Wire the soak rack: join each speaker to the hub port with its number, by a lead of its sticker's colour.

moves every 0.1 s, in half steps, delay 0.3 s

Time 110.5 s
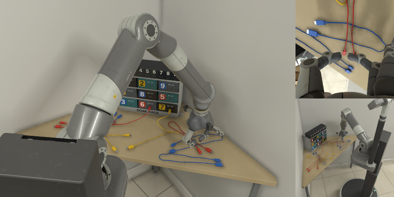C536 R555723475502600501585498553015t500479658i530621661m500518661r470621660e492582446

Ri500504496
R499502498501502502500i500503497
R502518499506506503500
R504536500510508506500
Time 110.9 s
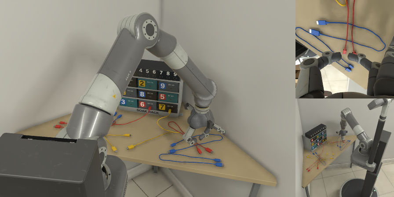C536 R555723475501600500585499553015t500479658i530623658m500518661r470625657e492582446

R504544500511508508500
R504540500510506506500
R502532499507504501500
R500524500504502500500
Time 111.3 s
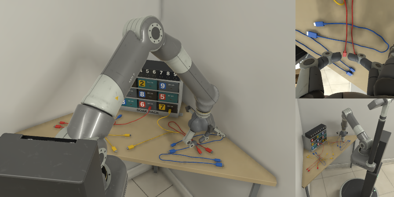C536 R555729475497600506587500549015t500479658i530625657m500518661r470625657e499585445

R500514500
R500508500
R500504500
hold
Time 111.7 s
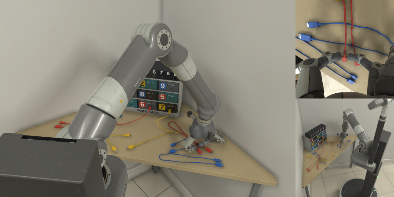C536 R556735475496599509588499547015t500479658i530625657m500518661r470625657e503588444

hold
Rt500504500m500495500
Rt500505500
Rt500505500m500494500
Rt500504500m500494500
